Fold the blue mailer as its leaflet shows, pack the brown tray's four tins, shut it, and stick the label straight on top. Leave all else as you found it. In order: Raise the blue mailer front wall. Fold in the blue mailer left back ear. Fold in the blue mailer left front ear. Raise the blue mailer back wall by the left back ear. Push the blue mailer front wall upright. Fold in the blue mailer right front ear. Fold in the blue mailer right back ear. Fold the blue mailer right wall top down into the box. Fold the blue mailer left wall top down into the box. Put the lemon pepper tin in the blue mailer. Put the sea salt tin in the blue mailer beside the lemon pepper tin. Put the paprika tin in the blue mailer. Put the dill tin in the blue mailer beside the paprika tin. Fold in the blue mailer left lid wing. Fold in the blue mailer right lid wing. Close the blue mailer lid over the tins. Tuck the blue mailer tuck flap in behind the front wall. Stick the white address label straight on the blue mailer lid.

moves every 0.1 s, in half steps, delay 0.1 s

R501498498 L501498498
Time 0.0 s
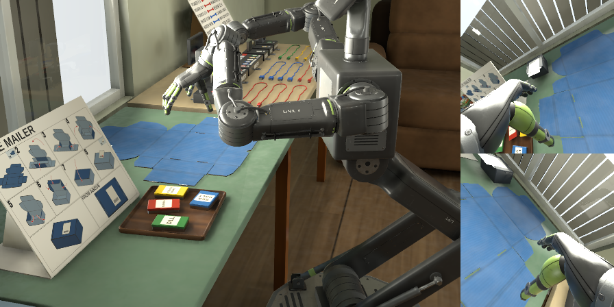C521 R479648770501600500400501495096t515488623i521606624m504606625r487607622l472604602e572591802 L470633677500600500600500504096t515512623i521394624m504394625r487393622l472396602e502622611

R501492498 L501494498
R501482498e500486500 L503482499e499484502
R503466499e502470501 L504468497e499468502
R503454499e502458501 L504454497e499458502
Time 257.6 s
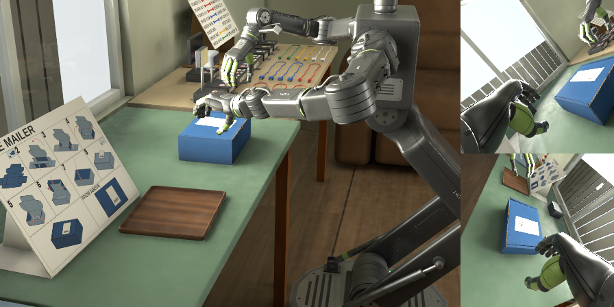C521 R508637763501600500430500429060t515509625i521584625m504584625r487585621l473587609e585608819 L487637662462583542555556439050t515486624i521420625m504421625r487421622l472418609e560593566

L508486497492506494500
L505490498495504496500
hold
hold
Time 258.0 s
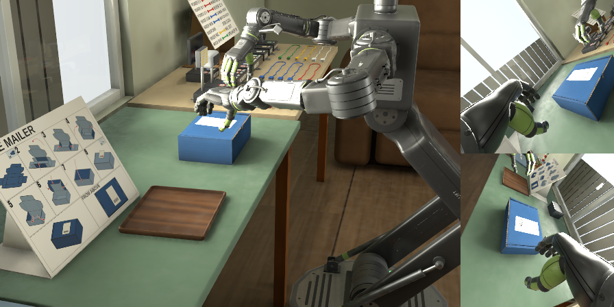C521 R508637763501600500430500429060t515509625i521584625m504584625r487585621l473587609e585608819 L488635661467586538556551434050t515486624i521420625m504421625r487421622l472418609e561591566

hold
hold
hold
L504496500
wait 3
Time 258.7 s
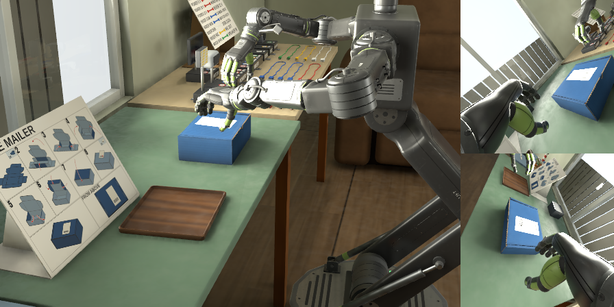C521 R508637763501600500430500429060t515509625i521584625m504584625r487585621l473587609e585608819 L488635661467586538556550434050t515486624i521420625m504421625r487421622l472418609e561591566

hold
hold
hold
hold
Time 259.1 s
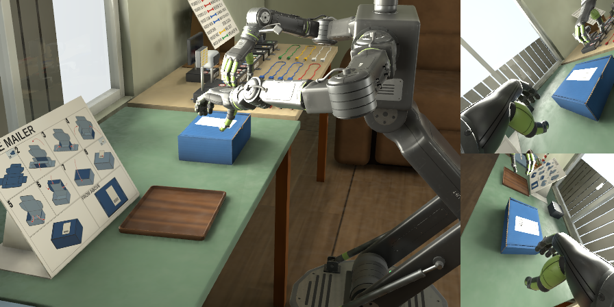C521 R508637763501600500430500429060t515509625i521584625m504584625r487585621l473587609e585608819 L488635661467586538556550434050t515486624i521420625m504421625r487421622l472418609e561591566

hold
hold
hold
hold
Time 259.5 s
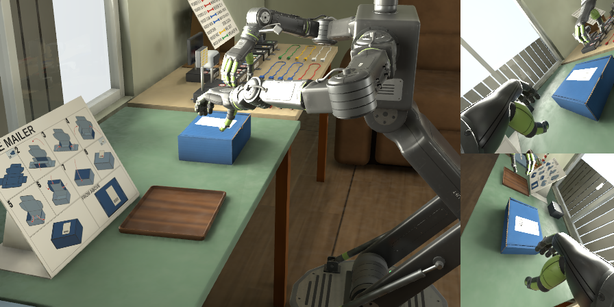C521 R508637763501600500430500429060t515509625i521584625m504584625r487585621l473587609e585608819 L488635661467586538556550434050t515486624i521420625m504421625r487421622l472418609e561591566

done
